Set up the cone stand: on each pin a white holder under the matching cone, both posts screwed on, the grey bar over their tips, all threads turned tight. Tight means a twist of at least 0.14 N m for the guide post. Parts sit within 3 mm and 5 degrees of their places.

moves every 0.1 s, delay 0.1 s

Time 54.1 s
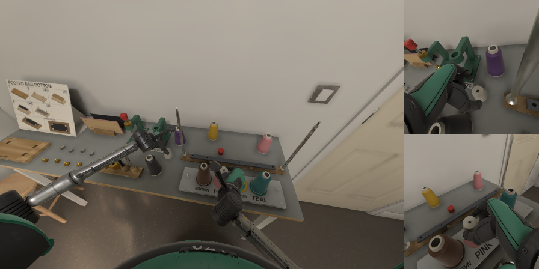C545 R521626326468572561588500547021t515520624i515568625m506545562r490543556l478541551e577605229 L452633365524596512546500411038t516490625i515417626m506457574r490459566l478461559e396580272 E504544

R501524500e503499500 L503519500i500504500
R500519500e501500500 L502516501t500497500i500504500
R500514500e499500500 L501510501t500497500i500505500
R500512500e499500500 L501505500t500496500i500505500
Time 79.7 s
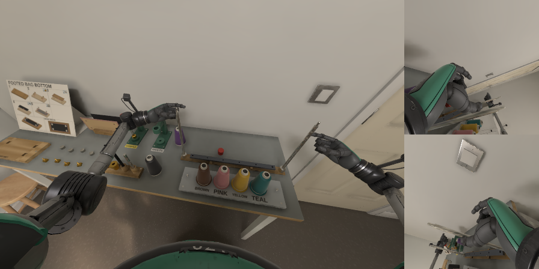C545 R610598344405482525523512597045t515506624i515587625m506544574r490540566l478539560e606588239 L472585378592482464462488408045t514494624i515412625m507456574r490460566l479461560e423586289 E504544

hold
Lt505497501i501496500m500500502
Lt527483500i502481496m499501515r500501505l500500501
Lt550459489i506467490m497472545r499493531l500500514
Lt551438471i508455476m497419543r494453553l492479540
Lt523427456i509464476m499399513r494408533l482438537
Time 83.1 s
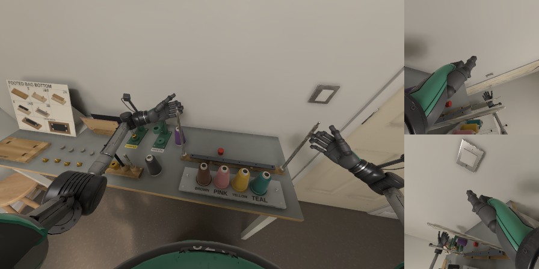C545 R610598344405482525523512597000t564596579i523581606m505586612r487579606l468571593e606588239 L472585378592482464462488408000t564404580i523420605m505416611r487421606l468431591e423586289 E504544

R483497504 L507497486
R473496505 L511495478
R466494506 L514493471
R463495503e493507486 L516494468
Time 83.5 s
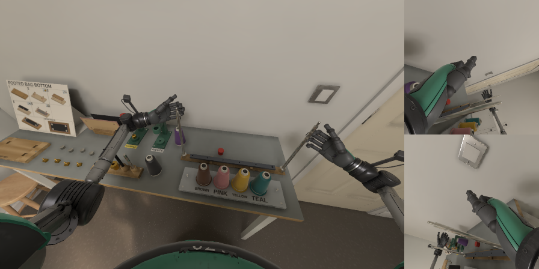C545 R602597345405482525523512597000t564596580i523580605m505584611r487578606l468568591e604590236 L476584371592482464462488408000t564404580i523420605m505416611r487421606l468431591e421592280 E504544

R463496498e494506483 L516496468
R467499493e493505481 L515498472
R474499491 L512498477
R483499493 L508499485
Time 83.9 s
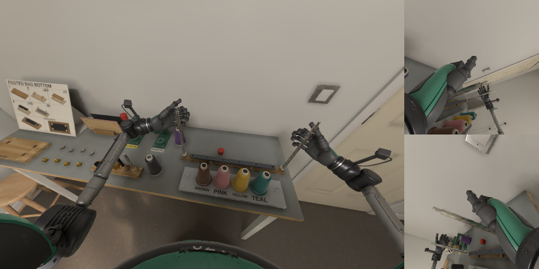C545 R587596344405482525523512597000t564596580i523580605m505584611r487578606l468568591e601592229 L482582359592482464462488408000t564404580i523420605m505416611r487421606l468431591e419597269 E504544

L503500493
R498500499
hold
hold
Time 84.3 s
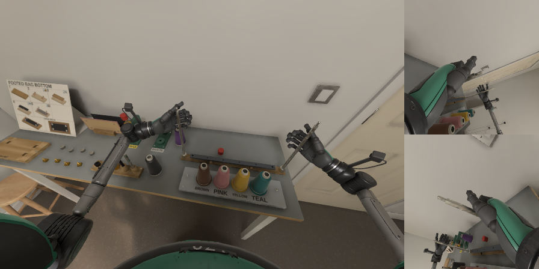C545 R584596343405482525523512597000t565596580i523580605m505584611r487578606l468568591e600593227 L484582356592482464462488408000t564404580i523420605m505416611r487421606l468431591e418598268 E504544

R501500500i500487493m500486492r501486492l501490493 L500500500i500513493m500514492r501514492l501511493
L500501500
R500501500i499488492m500486492r501487492l501490493 Li499512492m500514492r500513492l501510493
Ri499490491m500488490r500490490l501492492 L501501500i499510491m500512490r500511490l501508492
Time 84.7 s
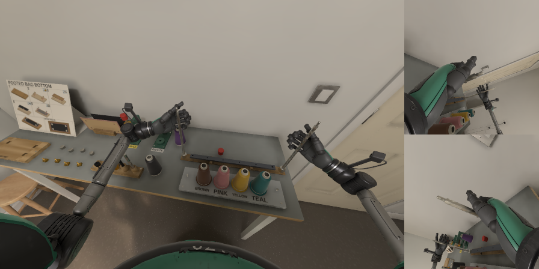C545 R584596343405482525523512597000t565596580i523569598m505571604r488566599l469559585e600593227 L484583356592482464462488408000t564404580i523432598m505429604r488434599l469441585e419598268 E504544

R500501501i500491491m500490490r500491490l501493492 L501501500i500509491m500510490r500509490l501507491
R500501501i500492490m500492489r500492489l501494491 L500502500i500508490m500508489r500508489l501506491
R499502500i500494490m500493489r500494489l501496491 L501502500i500506490m500507489r500506489l501504491
R498502501i500494490m500493489r500494489l500496491 Li500506490m500507489r501506489l500504491
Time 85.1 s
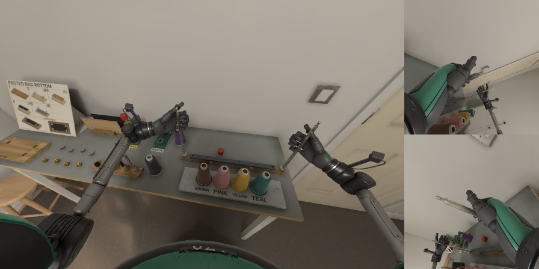C545 R584597343405482525523512597000t565596580i522557586m505559591r488554586l471550574e600593228 L484583356592482464462488408000t564404580i522443586m505441591r487446585l471450574e419598268 E504544

Ri500494489m500493488r500494489l500496491 L502501500i500506489m500507488r500506489l500504491
R498501502i500494489m500494488r500494488l500496491 L503502501i500506489m500506488r500506488l500504491
R498502503i500497493m500496492r500497493 L504502501i500503493r500503493
R497502503i500501500m501500500r500501500l500500501 L504502501i501500500m501500500r500499500l500500501
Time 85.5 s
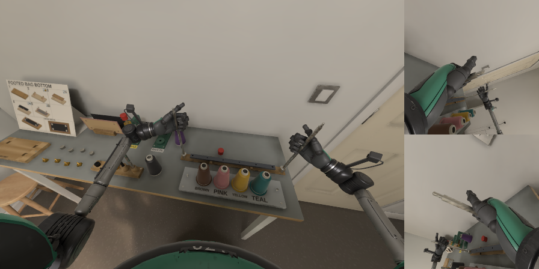C545 R583597344405482525523512597000t565595579i522550573m505550575r488547570l471545562e600594229 L485584356592482464462488408000t564404580i522450573m505450575r488453570l471455562e420598268 E504544

R497503503i500500499m500500499r500501500l500500501 L504502501i500500499m500500499r500499500l500499500
R497503503 L504502501
R498502503i500500498 L504501501l500500499
R498501503i500500498m500500498r500500498 L503501500i500500498m500500498r500500498
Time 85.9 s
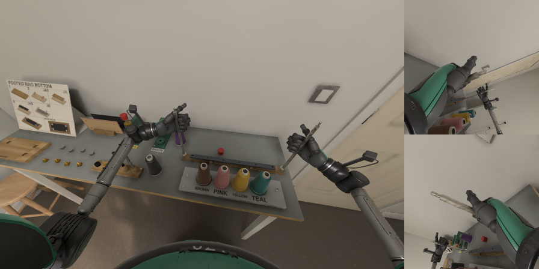C545 R582598345405482525523512597000t565595579i522550573m505550574r488548570l471545562e599594229 L487585356592482464462488408000t564404580i522450572m505450574r488452570l471454562e420598268 E504544

R498501502m500500498 L503501500m500500498
R498501502i500499497m500500497r500500498l500500499 L503501500i500500497m500500497r500500498l500500499
R498501502m500500497r500500498 L503501501m500500497r500500498
R498501501m500500497r500500498l500500499 L502500500i500500497m500500497r500500498
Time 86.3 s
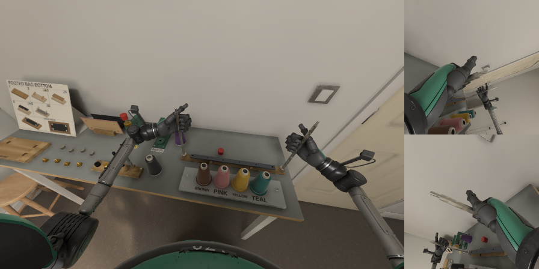C545 R581598346405482525523512597000t565595579i522550572m505550571r488548568l471545562e599594230 L488585356592482464462488408000t564404580i522450570m505450571r488452568l471455562e421599268 E504544

Ri500500497m500500497r500500498l500500499 L501500500m500500497r500500498l500500499
Rm500500497r500500498 Li500500497m500500497r500500498
Rm500500497r500500498l500500499 Lm500500497r500500498l500500499
Ri500500497m500500497r500500498l500500499 Lr500500498l500500499
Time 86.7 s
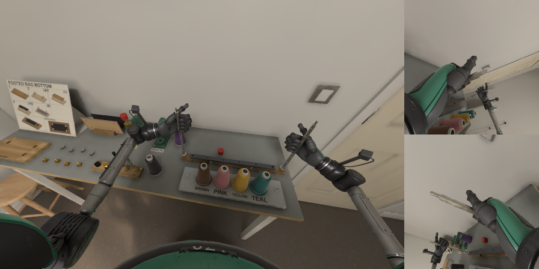C545 R580598346405482525523512597000t565595579i522549571m505550568r488548565l471545561e599594230 L489585357592482464462488408000t564404580i522451569m505450568r488452565l471455560e421599269 E504544

Rr500500498 Li500500497m500500497r500500498
Rm500500497r500500498l500500499 Lr500500498l500500499
Rr500500498 Lr500500498
Ri500500497r500500498l500500499 Li500500497m500500497r500500498l500500499
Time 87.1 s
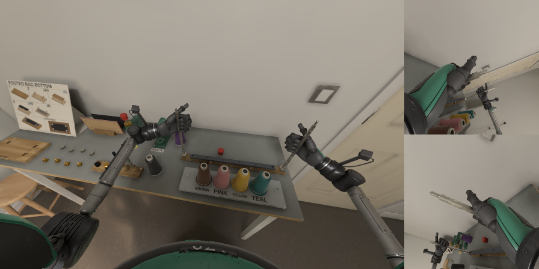C545 R580598346405482525523512597000t565595579i522549570m505549567r488547564l471545560e599594230 L489585356592482464462488408000t564404579i522452569m505451567r488453563l471455559e421599269 E504544

R500500500m500500497r500500498l500500499 L500499501
R500494500r500500498 L500493501r500500498l500500499
R500486499r500500498l500500499 L500486500
R498482495i500500497m500500497r500500498 L500482496m500500497r500500498l500500499
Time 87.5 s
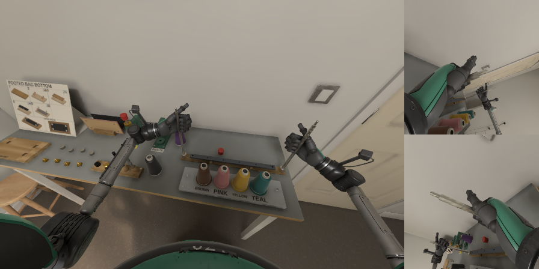C545 R580597346405481525523512597000t565596579i522548570m505548566r488547562l471545558e599594229 L489583356592482464462488408000t564404579i522452568m505452566r488453562l471455558e421598268 E504544

R494483489500499499500l500500499 L500483489
R488488479500498499500r500500498 L500489478500499500500i501500497r500500498l500500499e487502482
R483493471500497500500l500500499 L501494469500498500500
R480496466500496500500m500500497r500500498e498495470 L504496463500497500500r500500498l500500499
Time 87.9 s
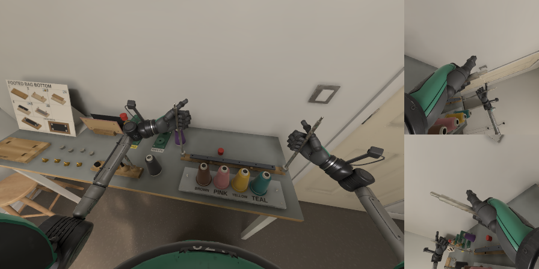C545 R577591341405482524522512597000t565596579i522548569m505548566r488546562l471545557e600592224 L489578352592482465462488408000t564404579i522453568m505452566r488454561l471455558e418599265 E504544

R480496465501496500500l500500499e497494470 L506495462500497500500i500500497m500499497
R480496466501496501500i501500497r500500498 L510496463500498500500l500500499
R481496468501496502500 L513496467499498499500r500500498
R484500475501496501500l500500499 L512500475m500499497l500500499
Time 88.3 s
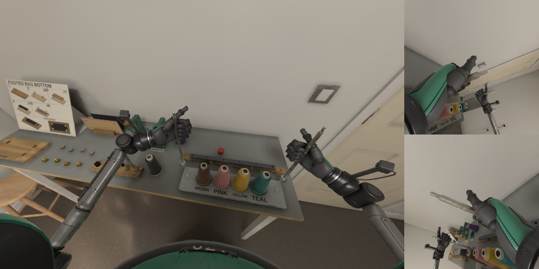C545 R569589327404481519517512598000t565596579i522548569m505548566r488546561l471545557e599590211 L492576337593482469466487407000t564404579i522453568m505453565r488454561l471455557e413600250 E504544

R489503483501497501500i500500497r500500498 L509503484499499500500
R495502492 L505503493r500499498
R499501498l500500499 L502501498l500500499
Rm500501497r500501498
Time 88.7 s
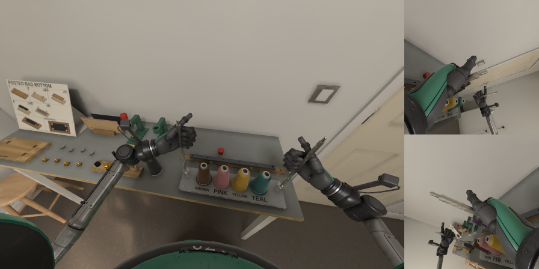C545 R564589318403479515513511599000t565596579i522547569m505547565r488545561l471544556e595590205 L496577329594481471468486406000t564404579i522454567m505453565r488455560l471456556e413601243 E504544

Ri500500497
Rl500500499 Ll500500499
hold
hold
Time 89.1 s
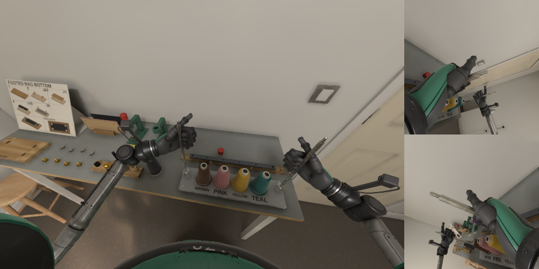C545 R564590318403479515513511599000t565596579i522547569m505547565r488545561l471544555e595590205 L496577329594481471468486406000t564404579i522454567m505453565r488455560l471456555e413601243 E504544

R500500500500500499500 L500501500l500500499
R500502500l500500499 L502502500
R499503500500500499500 L503503500
R499503500 L502502500500500501500
R500502500 L501502500l500500499
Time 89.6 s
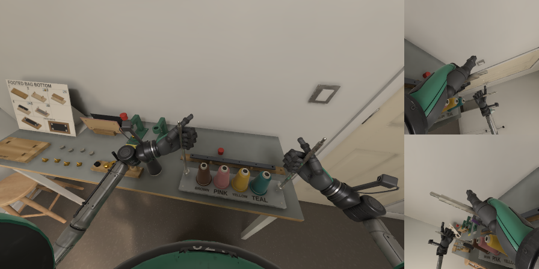C545 R564591318403480515513511599000t565596579i522547569m505547565r488545561l471544555e595590205 L497578329594481471468486406000t564404579i522454567m505453565r488455560l471456555e413601243 E504544

R500503500 L500503500
R500504500 L500504499
R500505500 L500505499
R500506500 L500505500
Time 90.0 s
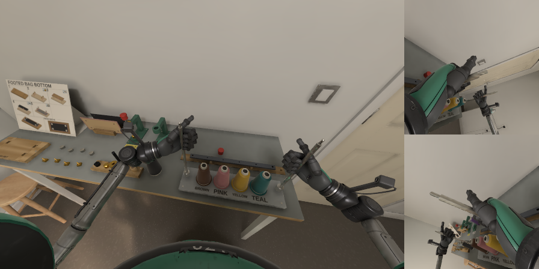C545 R564592319403480515513511599000t565596579i522547569m505547565r488545561l471544555e594590205 L497580329594481471468486406000t564404579i522454567m505453565r488455560l471457555e414601242 E504544

R500500500 L500499500i500499497
hold
L501498501
hold
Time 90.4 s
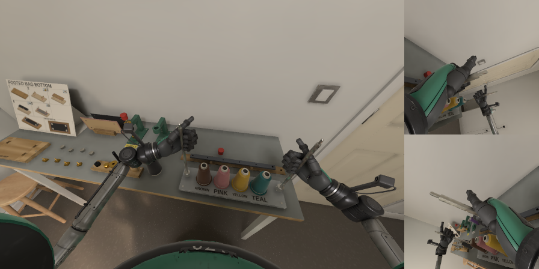C545 R564592319403481515513511599000t565596579i522547569m505547565r488545561l471544555e595590205 L497580329594481470468486406000t564404579i522454567m505453565r488455560l471457555e414601242 E504544

hold
hold
hold
L500501501
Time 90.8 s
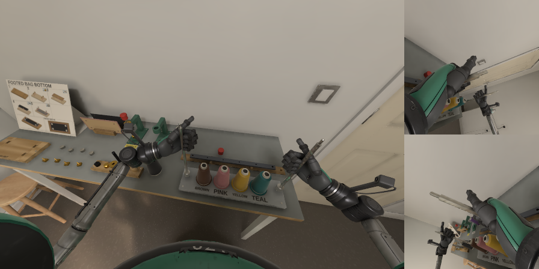C545 R564592319403481515513511599000t565596579i522547569m505547565r488545561l471544555e595590205 L497580329594481470468486406000t564404579i522454567m505453565r488455560l471457555e414601243 E504544

L500503500
L500504500
L500504500
L500502500
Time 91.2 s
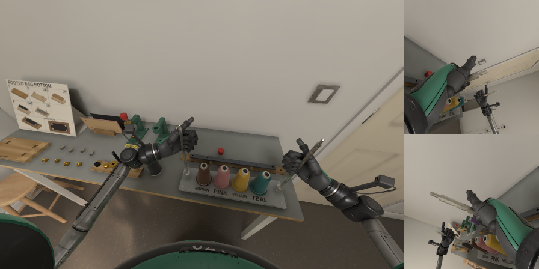C545 R564592319403481515513511599000t565596579i522547569m505547565r488545561l471544555e595590205 L497581329594481471468486406000t564404579i522454567m505453565r488455560l471457555e414602242 E504544

Lm500499497
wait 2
R500497500
R500494500
hold
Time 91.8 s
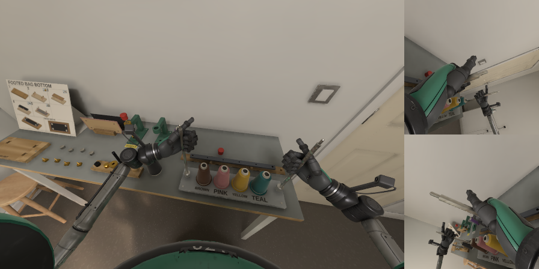C545 R564592319403480515513511599000t565596579i522547569m505547565r488545561l471544555e595590205 L497581329594482471468486406000t564404579i522454567m505453565r488455560l471457555e414602242 E504544

hold
hold
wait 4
R500500500
R500501500502500499500
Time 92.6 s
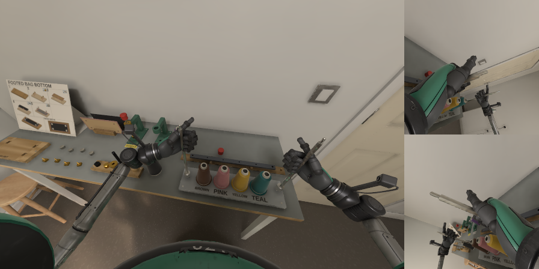C545 R564590319403480515513511599000t565596579i522547569m505547565r488545561l471544555e595590205 L497581329594482471468486406000t564404579i522454567m505453565r488455560l471457555e414601242 E504544

R500501499
R499501500
R499502500
R500504500
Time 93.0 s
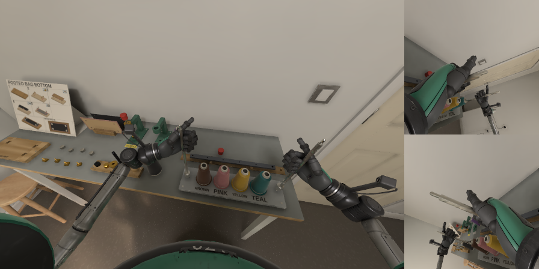C545 R564591318403480515513509599000t565596579i522547569m505547565r488545561l471544555e594591205 L497581329594482471468486406000t564404579i522454567m505453565r488455560l471457555e414601242 E504544

R500505500
R500505500
R500507500
R500500501 L500500501
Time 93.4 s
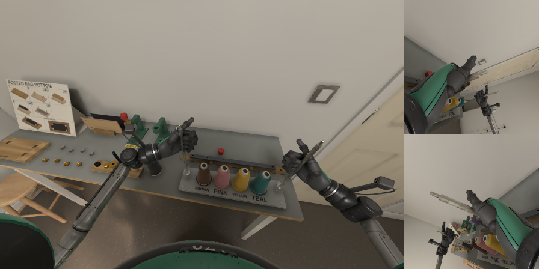C545 R564592318403481514513508599000t566596579i522547569m505547565r488545561l471544555e594591206 L497581329594482471468486406000t564404579i522454567m505453565r488455560l471457555e415602243 E504544

R501499501
hold
L500500500
hold
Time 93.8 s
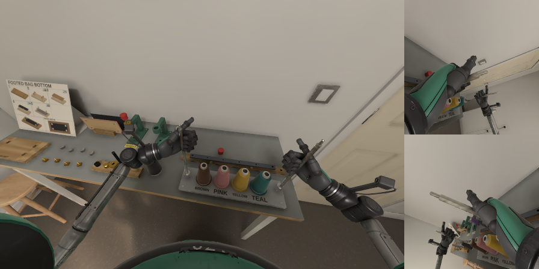C545 R564592318403481515513509599000t565596579i522547569m505547565r488545561l471544555e594591205 L497581329594482471468486406000t564404579i522454567m505453565r488455560l471457555e414602242 E504544

hold
R500497500
R500494500
hold
R500498500
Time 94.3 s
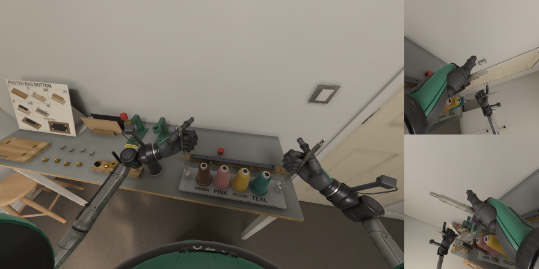C545 R564590318403480515513509599000t565596579i522547569m505547565r488545561l471544555e594591205 L497581329594482471468486406000t564404579i522454567m505453565r488455560l471457555e414602242 E504544

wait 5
R500500500
R499501500499500499500
R499502500
R500502500
R500502500
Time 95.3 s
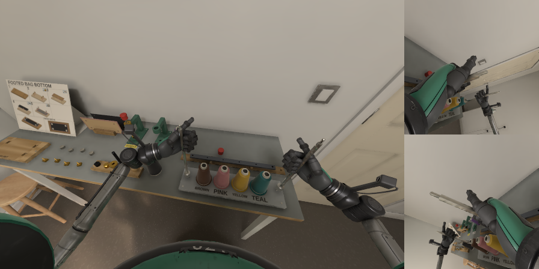C545 R564591318403481515513510599000t565596579i522547569m505547565r488545561l471544555e594591205 L497581329594482471468486406000t564404579i522454567m505453565r488455560l471457555e414602242 E504544

R500504500
R500505500
R500505500
R500507500
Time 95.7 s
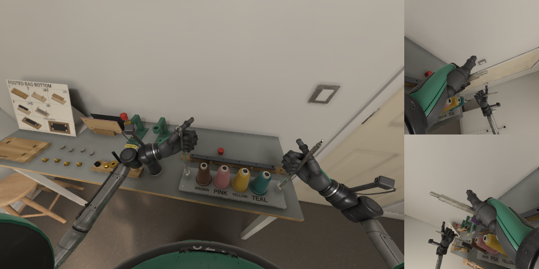C545 R564592318403481515513509599000t565596579i522547569m505547565r488545561l471544555e594591205 L497581329594482471468486406000t564404579i522454567m505453565r488455560l471457555e414602242 E504544

R501500500
R501499500
hold
hold
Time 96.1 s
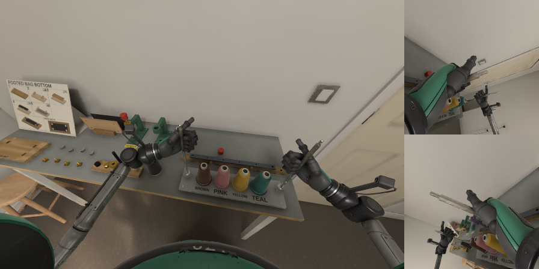C545 R564592318403482515513510599000t565596579i522547569m505547565r488545561l471544555e594591205 L497581329594482471468486406000t564404579i522454567m505453565r488455560l471457555e414601242 E504544

Rl500500499
hold
R500499500
R500496500
R500494500
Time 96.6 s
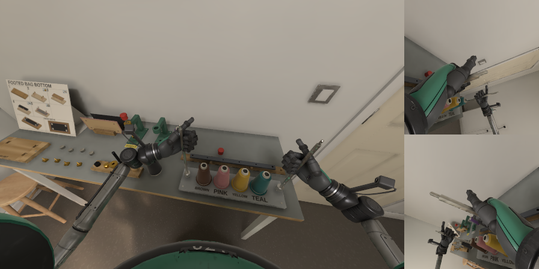C545 R564591318403481515513510599000t565596579i522547569m505547565r488545561l471543554e594591205 L497581329594482471468486406000t564404579i522454567m505453565r488455560l471457555e414602242 E504544

R500495500
hold
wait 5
R500500500
R501501500501500500500
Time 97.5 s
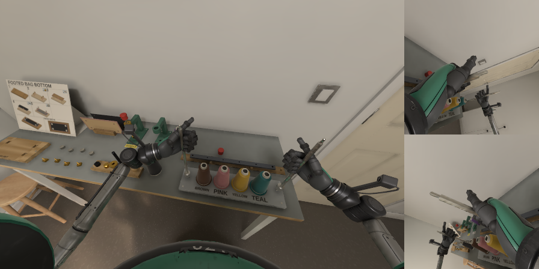C545 R564590318403481515513510599000t565596579i522547569m505547565r488545561l471543554e594591205 L497581329594482471468486406000t564404579i522454567m505453565r488455560l471457555e414602242 E504544

R501502500
R500502500
R500502500
R500503500
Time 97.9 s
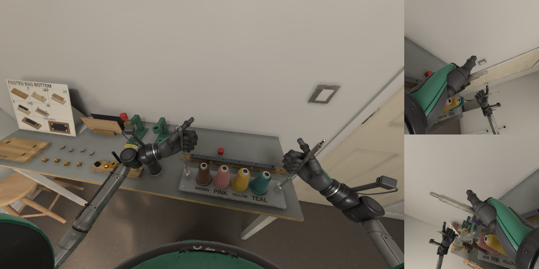C545 R564591318403481514513509599000t565596579i522547569m505547565r488545561l471543554e593591205 L497581329594482471468486406000t564404579i522454567m505453565r488455560l471457555e414602242 E504544

R500505500
R500505500
R500507500
R500500500
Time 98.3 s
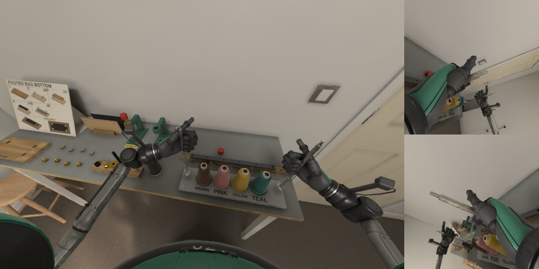C545 R564592318403481514513509599000t565596579i522547569m505547565r488545561l471543554e593591205 L497581329594482471468486406000t564404579i522454567m505453565r488455560l471457555e414602242 E504544

R501499500
hold
hold
hold
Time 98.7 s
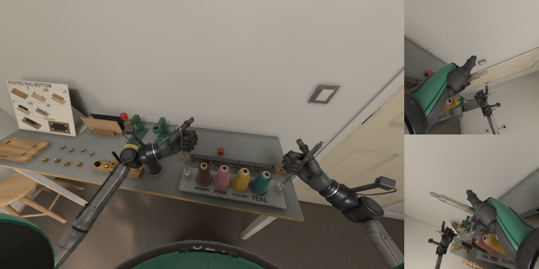C545 R564592318403481515513509599000t565596579i522547569m505547565r488545561l471543554e593591205 L497581329594482471468486406000t564404579i522454567m505453565r488455560l471457555e414601242 E504544

hold
R500497500500500501500
R500494500
hold
hold
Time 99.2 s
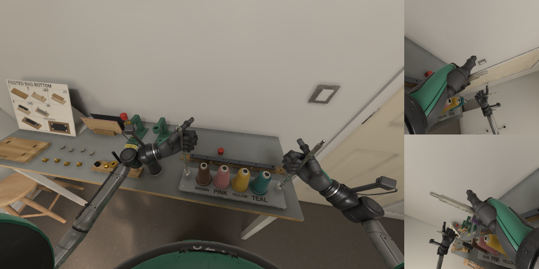C545 R564591318403480515513509599000t565596579i522547569m505547565r488545561l471543554e593591205 L497581329594482471468486406000t564404579i522454567m505453565r488455560l471457555e414602242 E504544

R500499500
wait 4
R502500503499500501500
R504500505497500503500
hold
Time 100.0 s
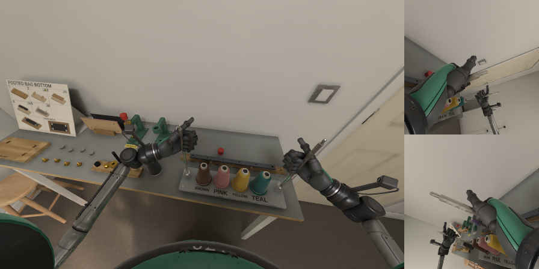C545 R564590319403479515513510599000t565596579i522547569m505547565r488545561l471543554e593591206 L497581329594482471468486406000t564404579i522454567m505453565r488455560l471457555e414602242 E504544

hold
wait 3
R500500500
R500501500
R500503500
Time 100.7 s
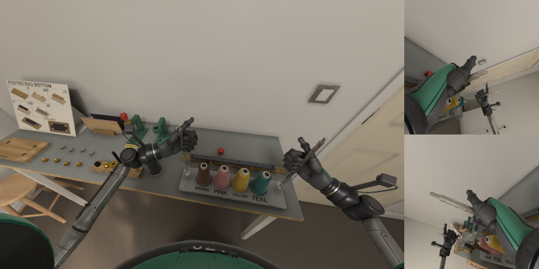C545 R565590319404478515513512598000t565596579i522547569m505547565r488545561l471543554e594591206 L497581329594482471468486406000t564404579i522454567m505453565r488455560l471457555e414602242 E504544

R500504500
R500505500
R500505500
R500505500
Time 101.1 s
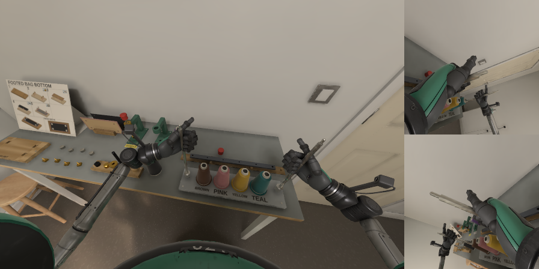C545 R565592319404478515513512598000t565596579i522547569m505547565r488545561l471543554e593592206 L497581329594482471468486406000t564404579i522454567m505453565r488455560l471457555e414602242 E504544

R499505500
R501504501
hold
R501500501m500501497 L501500501
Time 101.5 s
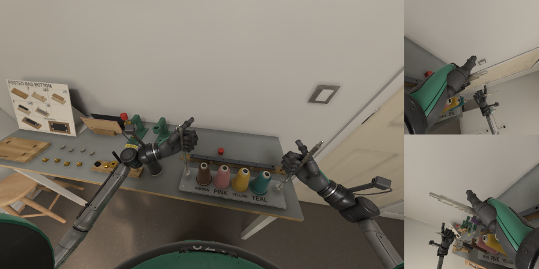C545 R564593319403479515513512598000t565595579i522547569m505547565r488545561l471543554e593592206 L497581329594481470468486406000t564404579i522454567m505453565r488455560l471457555e415602243 E504544

R501500501500500501500
Ri500500497
hold
hold
